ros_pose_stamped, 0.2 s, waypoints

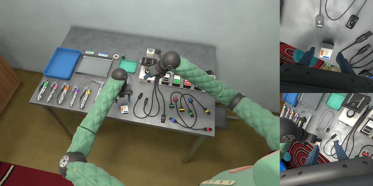R 760 -39 263, 39 30 -87, 16 -95 -26, 44. L 792 122 71, -15 5 -99, -32 -95 0, 68. Camera 168 310 1174, 48 -24 -85, -44 -90 0
right_pose: {position: {x: 0.7598, y: -0.0393, z: 0.2634}, orientation: {x: -0.966, y: -0.050, z: -0.208, w: 0.146}}
right_gripper: {position: 0.0444}
left_pose: {position: {x: 0.7918, y: 0.1219, z: 0.0706}, orientation: {x: -0.984, y: 0.162, z: 0.080, w: 0.013}}
left_gripper: {position: 0.0677}

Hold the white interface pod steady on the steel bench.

right_pose: {position: {x: 0.7614, y: -0.0375, z: 0.2624}, orientation: {x: -0.966, y: -0.048, z: -0.208, w: 0.144}}
left_pose: {position: {x: 0.7925, y: 0.1187, z: 0.0655}, orientation: {x: -0.983, y: 0.161, z: 0.086, w: 0.015}}
